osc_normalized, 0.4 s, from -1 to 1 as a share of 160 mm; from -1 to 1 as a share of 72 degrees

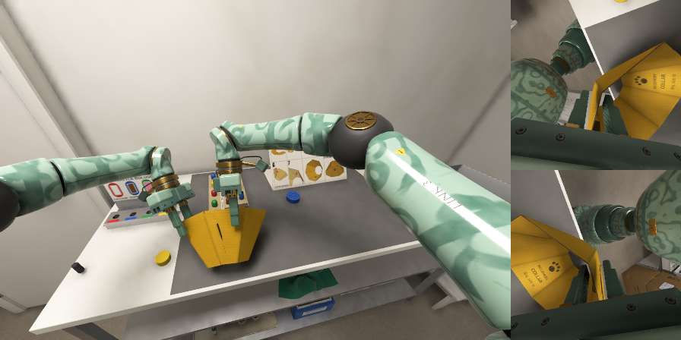R 449 -25 198, -50 1 -86, -86 7 50, 24. L 479 109 155, -57 -31 -76, 75 -56 -34, 24. Base. Camera 141 -17 550, 82 -16 -55, -20 -98 0

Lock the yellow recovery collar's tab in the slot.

[0.034, -0.001, 0.058, -0.009, 0.004, 0.007, 0.57, 0.043, 0.021, 0.049, 0.006, -0.007, 0.000, 0.57, 0.000, 0.000, 0.000]
